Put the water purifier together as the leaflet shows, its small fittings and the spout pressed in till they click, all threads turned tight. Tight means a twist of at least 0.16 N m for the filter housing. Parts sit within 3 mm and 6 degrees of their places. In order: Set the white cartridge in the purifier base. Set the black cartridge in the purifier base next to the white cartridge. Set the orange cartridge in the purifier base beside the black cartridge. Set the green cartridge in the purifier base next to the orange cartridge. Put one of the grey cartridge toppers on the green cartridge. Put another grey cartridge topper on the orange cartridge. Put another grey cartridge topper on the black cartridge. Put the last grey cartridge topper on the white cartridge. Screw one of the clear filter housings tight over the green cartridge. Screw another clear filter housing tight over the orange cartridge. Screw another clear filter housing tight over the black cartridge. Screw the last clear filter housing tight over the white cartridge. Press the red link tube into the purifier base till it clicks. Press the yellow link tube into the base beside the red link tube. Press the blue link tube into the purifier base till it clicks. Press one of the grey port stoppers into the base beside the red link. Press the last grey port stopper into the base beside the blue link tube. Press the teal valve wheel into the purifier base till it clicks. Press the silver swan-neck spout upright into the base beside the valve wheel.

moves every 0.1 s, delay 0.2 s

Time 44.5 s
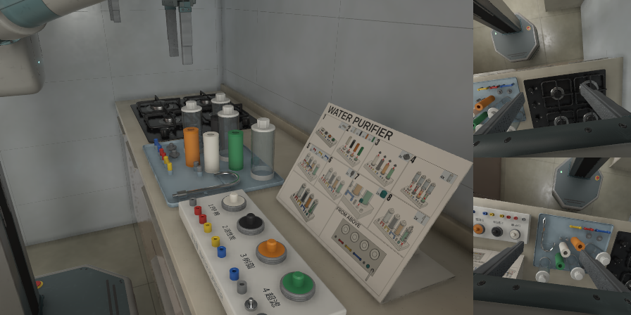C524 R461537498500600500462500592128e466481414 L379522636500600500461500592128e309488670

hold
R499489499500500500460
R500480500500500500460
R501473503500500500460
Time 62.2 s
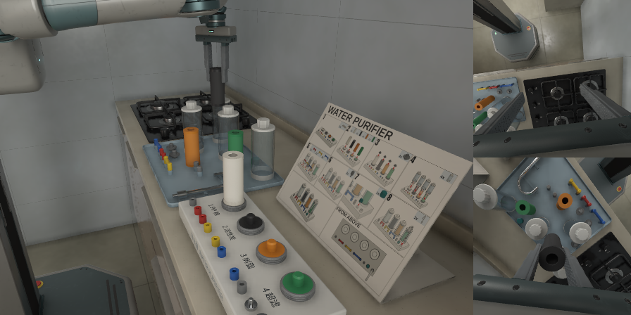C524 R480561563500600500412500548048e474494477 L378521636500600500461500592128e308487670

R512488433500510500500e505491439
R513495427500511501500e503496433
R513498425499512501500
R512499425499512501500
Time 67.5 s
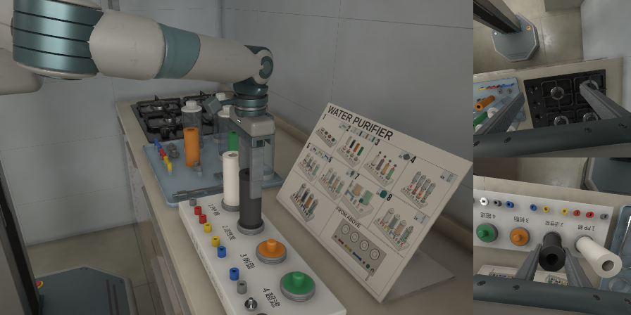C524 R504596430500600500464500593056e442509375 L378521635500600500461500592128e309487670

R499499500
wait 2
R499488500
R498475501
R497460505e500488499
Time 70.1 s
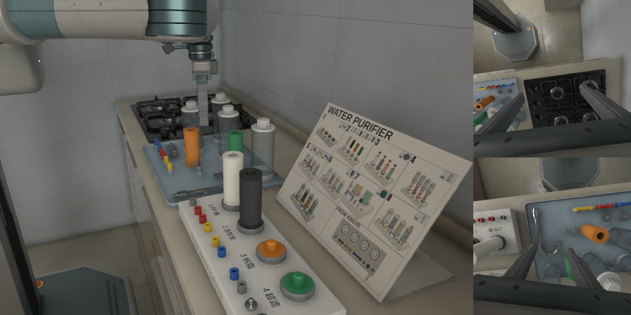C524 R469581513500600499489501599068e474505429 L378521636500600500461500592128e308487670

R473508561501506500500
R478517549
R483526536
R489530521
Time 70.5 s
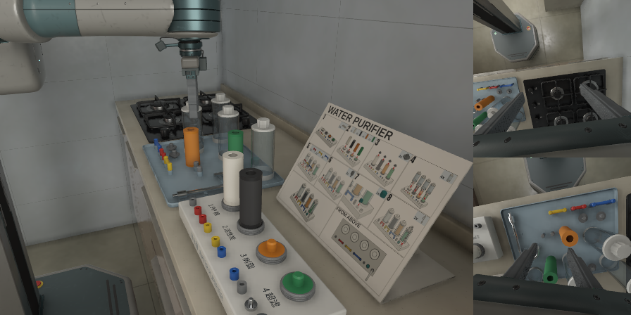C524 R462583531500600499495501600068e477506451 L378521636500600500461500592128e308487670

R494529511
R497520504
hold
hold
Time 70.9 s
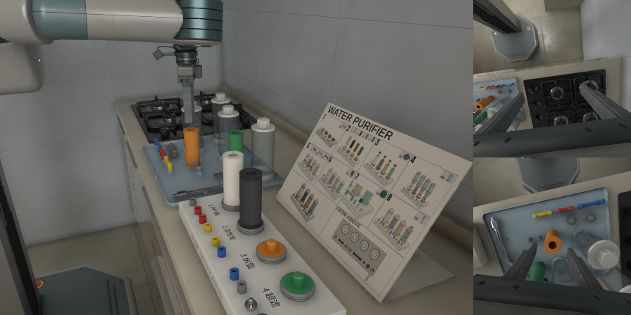C524 R458593539500600499496501600068e477512457 L378521636500600500461500592128e309487670

hold
hold
hold
hold
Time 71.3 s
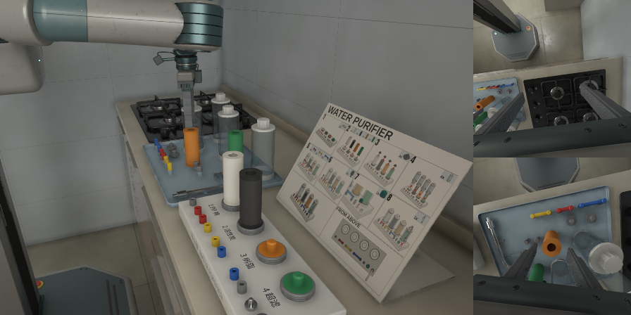C524 R458594539500600500496500600068e477513457 L378521636500600500461500592128e308487670

hold
R500500497
hold
hold
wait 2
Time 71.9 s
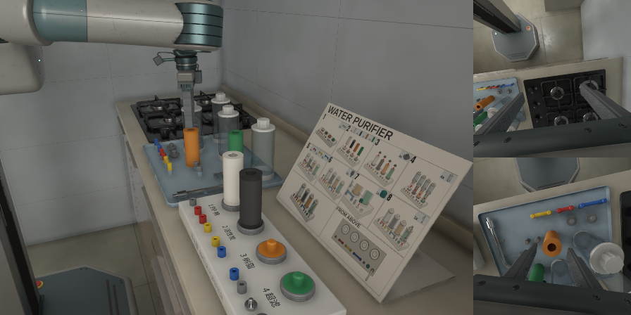C524 R458594539500600500496500600068e477513457 L378521636500600500461500592128e308487670

R499507498
R499515498
R499526498
R500531499
R500533499
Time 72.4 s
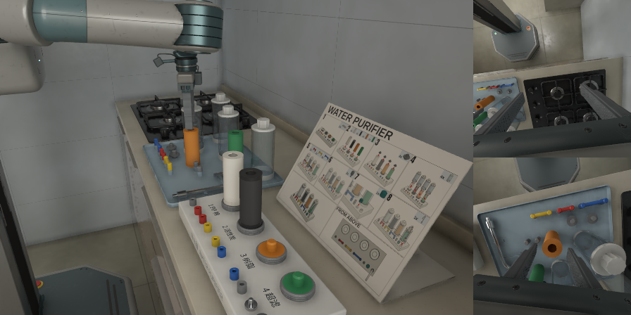C524 R458598539500600500496500600068e476516457 L378521636500600500461500592128e308487670

R500529499
R499522499
R499515499
R499509499
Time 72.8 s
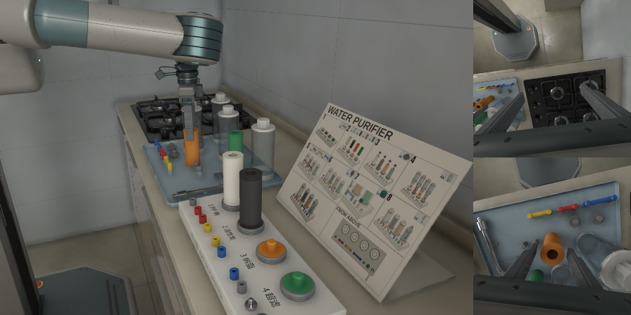C524 R458607539500600500496500600068e476522457 L378521636500600500461500592128e309487670

R499504499
hold
R500499499500500500474
hold
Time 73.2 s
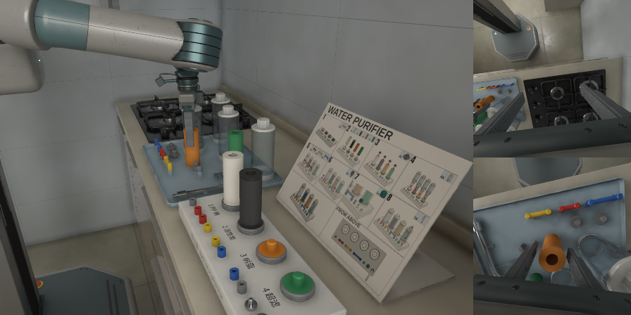C524 R458610539500600500496500600068e475523458 L378521636500600500461500592128e308487670

hold
hold
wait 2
R499487498
R500475497
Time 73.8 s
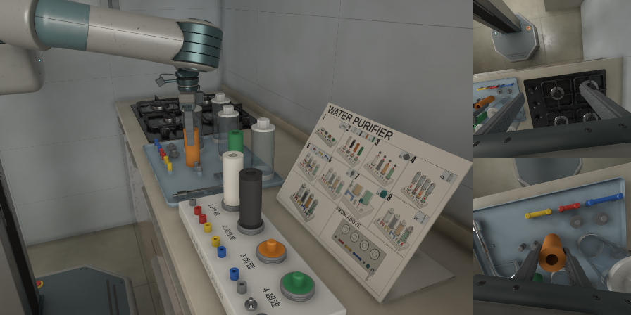C524 R458610539500600500496500600048e475523458 L378521636500600500461500592128e308487670

R502458493
R504449486e504467484
R510447473e503464470
R516452459
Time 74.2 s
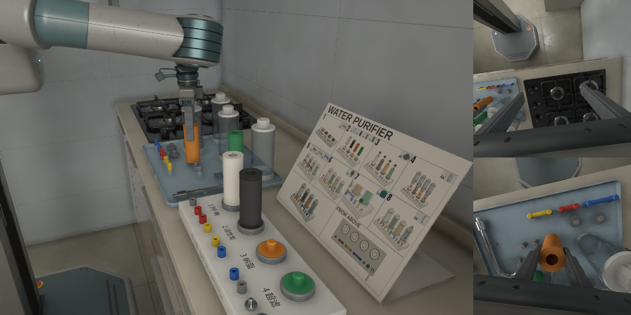C524 R459602538500600500496500600048e476517455 L378521636500600500461500592128e308487670

R521459447
R524464440
R525466437
R526468436500501500500
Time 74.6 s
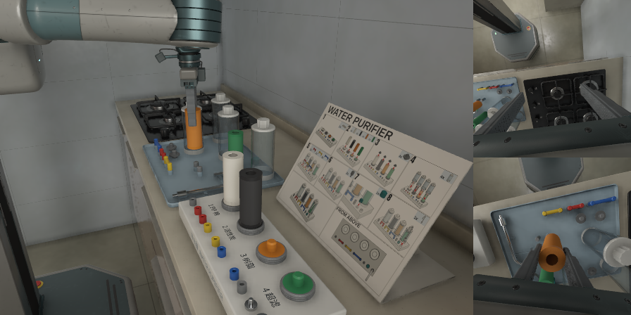C524 R465586523500600500496500600048e476507439 L378521636500600500461500592128e308487670

R526468436e482483437
R526468436e479482439
R525467436
R525468436
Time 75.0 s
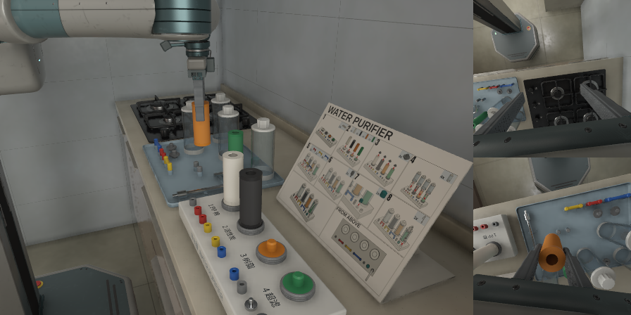C524 R474576503500600500497500600048e470502418 L378521636500600500461500592128e308487670

R525468436
R526468436500501500500
R526470435
R526473434e471492459
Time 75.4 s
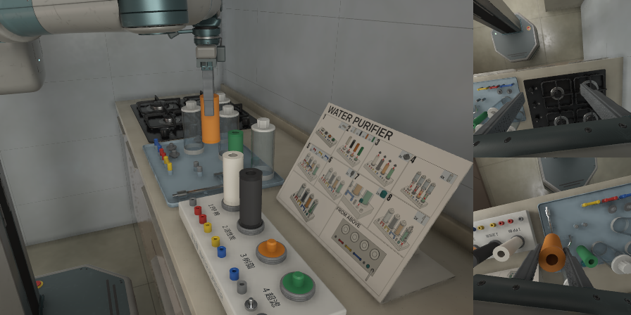C524 R481568486500600500497500600048e462498400 L378521636500600500461500592128e308487670

R527480433499501500500
R527486432
R528492431
R528494430
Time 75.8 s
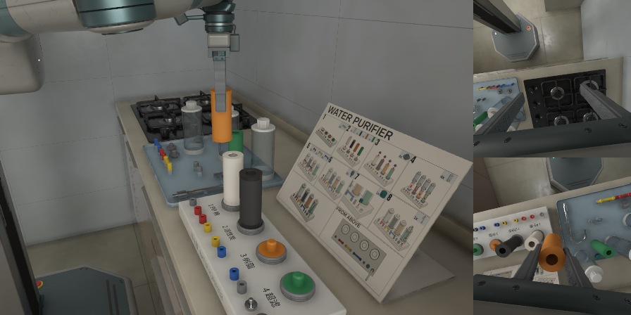C524 R490560465500600501498499600048e452497386 L378521635500600500461500592128e308487670

R528496429
R528497430
R528497430499501499500
R528500431
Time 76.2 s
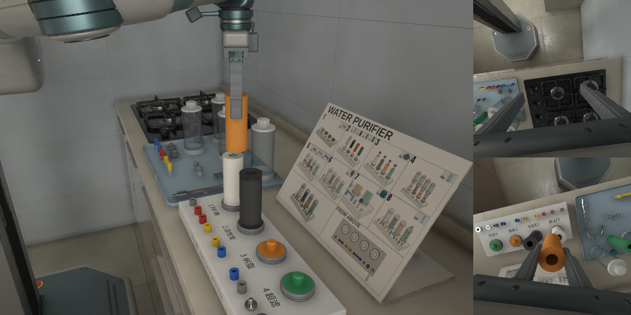C524 R499558443499600501498499600048e443499377 L378521635500600500461500592128e308487670

R526508436e486503488
R523519442500501500500e491504492
R519535451e493506494
R516549460
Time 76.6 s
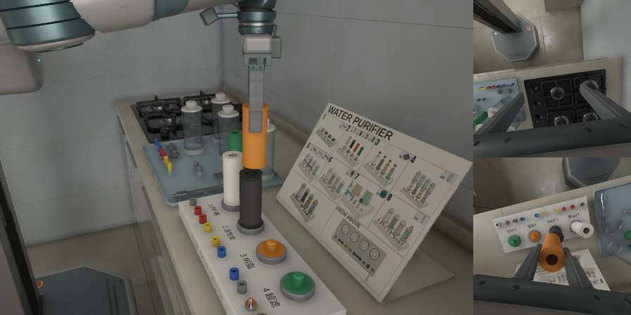C524 R508559422499600500499500600048e438500372 L378521635500600500461500592128e308487670

R512558469
R508560477
R504552485
R502540492499500499500
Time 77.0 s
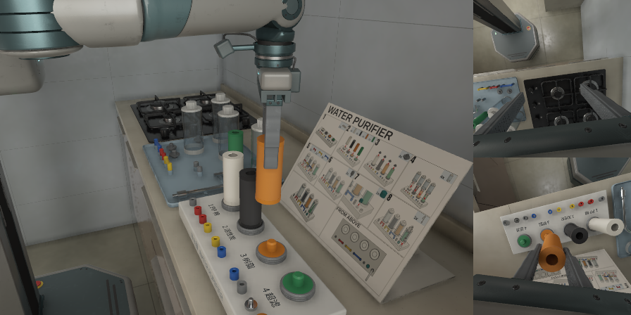C524 R513575409499600501500499600048e437504371 L379521635500600500461500592128e309487670

R500524497
hold
hold
hold
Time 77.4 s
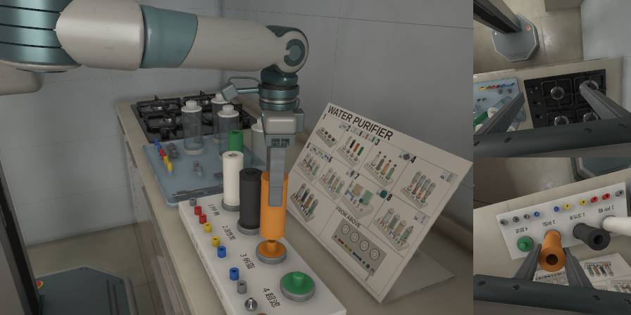C524 R514587406499600500500500600048e438507372 L379521635500600500461500592128e309487670

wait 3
R499498501
R498498502
hold
hold
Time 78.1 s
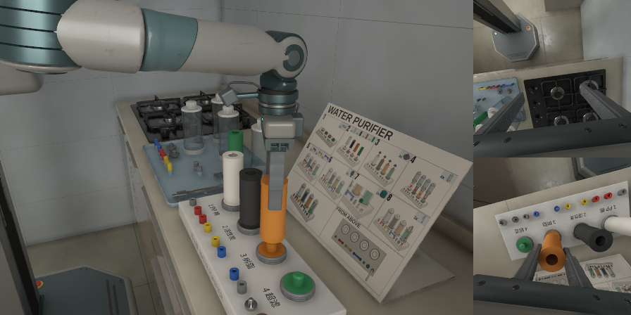C524 R514588406500600500500500600048e438507372 L379521635500600500461500592128e309487670

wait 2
R499501500
R499504500
R499509500
R499512500
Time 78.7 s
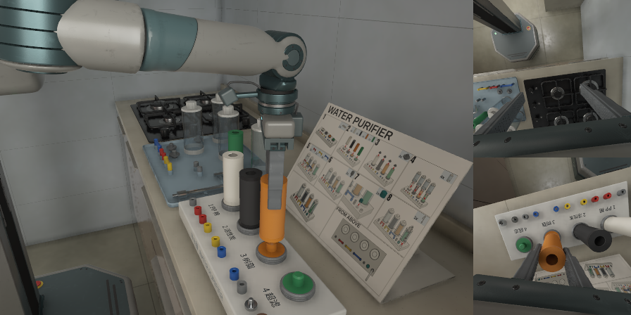C524 R514589406500600500500500600048e438507372 L378521635500600500461500592128e309487670

R499514500
R499514500
R499514500
R499512500
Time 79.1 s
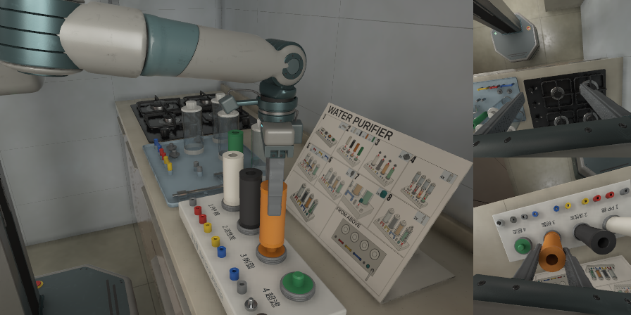C524 R514593406499600500500500600048e438508372 L379521635500600500461500592128e309487670

hold
R499503500
hold
R499500500
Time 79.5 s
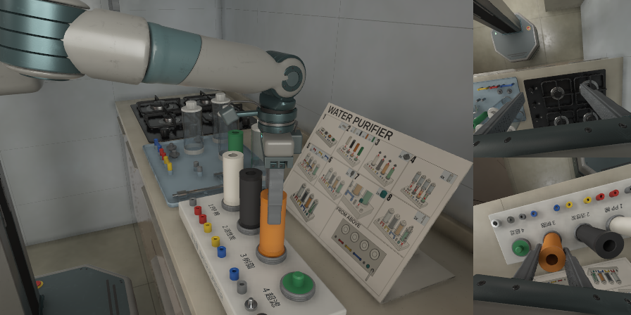C524 R514596406500600500500500600048e439509373 L378521635500600500461500592128e309487670

hold
hold
R499500500500500500516
hold
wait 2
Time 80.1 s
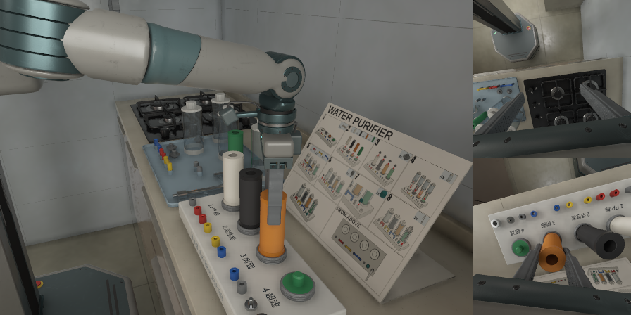C524 R514597406500600500500500600064e439509373 L378521635500600500461500592128e309487670

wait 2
R499488500
R499476501
R498461504
R497453509
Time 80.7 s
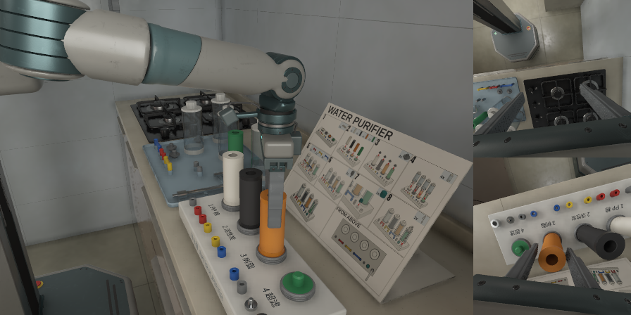C524 R514595406500600500500500600064e438508372 L378521635500600500461500592128e309487670

R495455520500501500500
R494463532500502500504e508489506
R492477547500504500500e513492512
R491488558500506500500e519493517 Le499498500
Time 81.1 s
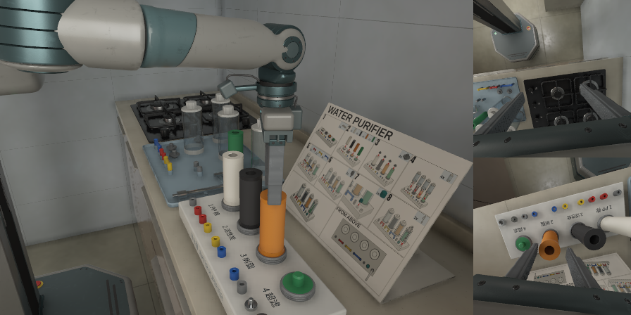C524 R514582410500600500500500600064e438505372 L378521635500600500461500592128e309487670

R489496566500507500500
R488499570501508501500
R487500571501509500500
R487501571501509500500
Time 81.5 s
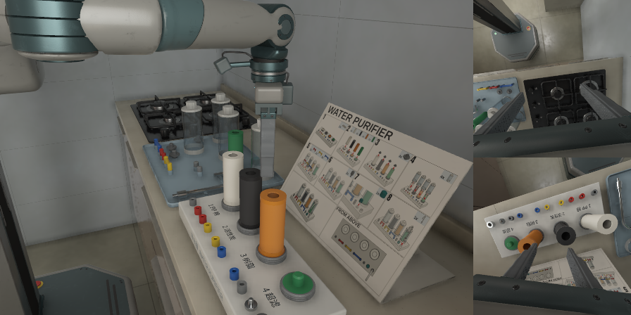C524 R511578428500600499507501600068e444504378 L378521635500600500461500592128e308487670

R487501571501509500500
R488501572501509500500e531497538 Le502500500
R488501572501509500500
R488501572500508500500
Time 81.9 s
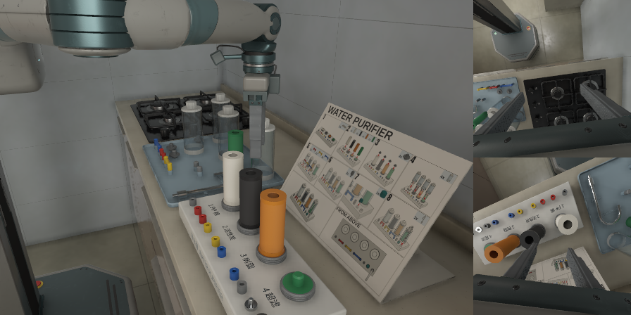C524 R508579450500600500517500599068e453504387 L378521635500600500461500592128e308487670

R487501571500508500500
R487502571500508500500
R487502570501509500500
R488502570501509500500e526500555
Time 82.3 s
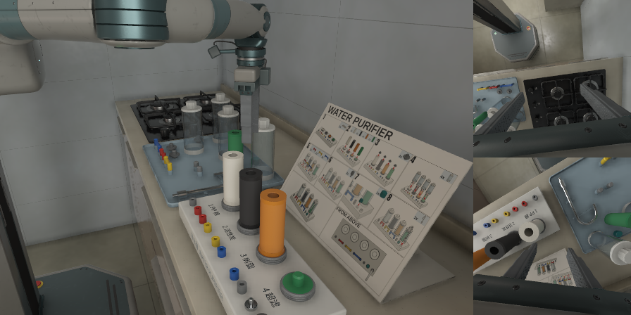C524 R504579476500600499527500596068e463503402 L378521636500600500461500592128e308487670

R488502570501509500500e524499557
R488502571501509500500
R488503571501509500500
R488503571501509500500
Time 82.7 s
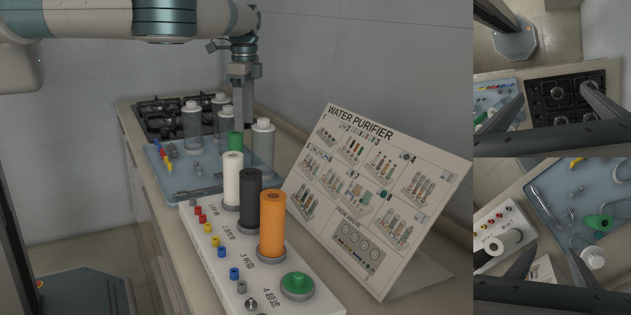C524 R500580499500600500536500593068e471503419 L378521636500600500461500592128e308487670

R488505568501508500500
R489508563500507500500
R491517551
R493526538
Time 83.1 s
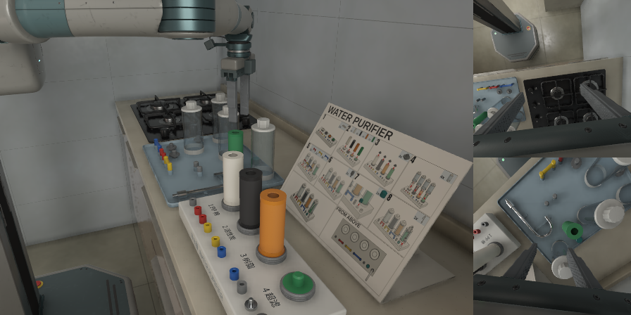C524 R497582521499600500545500589068e476505439 L378521636500600500461500592128e308487670

R495530523501501499500
R497529511
R499519504
R499511500
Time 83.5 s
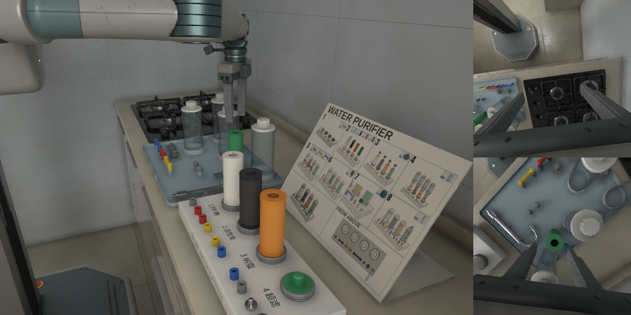C524 R495590531500600500547501588068e477510449 L378521636500600500461500592128e308487670

hold
hold
hold
hold
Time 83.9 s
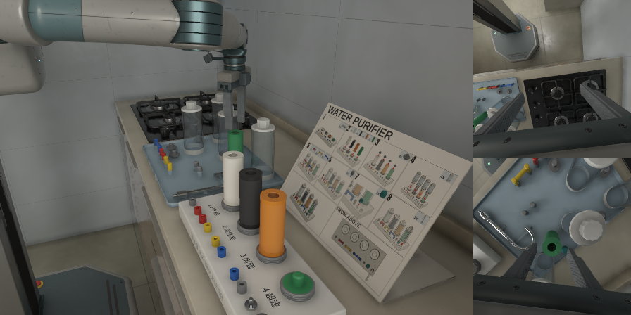C524 R495594532500600500547500588068e477512449 L378521636500600500461500592128e308487670

hold
hold
R500499497
hold
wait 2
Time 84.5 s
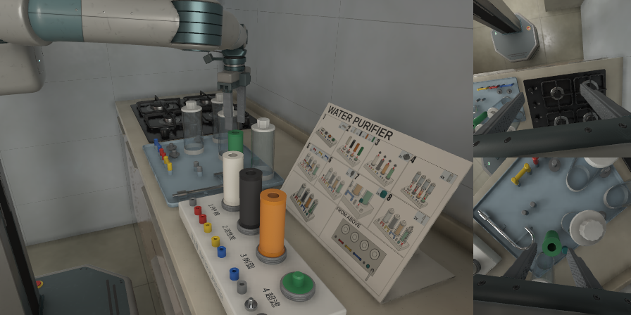C524 R495594531500600500547500588068e477512449 L378521636500600500461500592128e308487670

hold
R499508499500499500500
R499517500e500506507
R499528500e499514506
R499533500e499516508
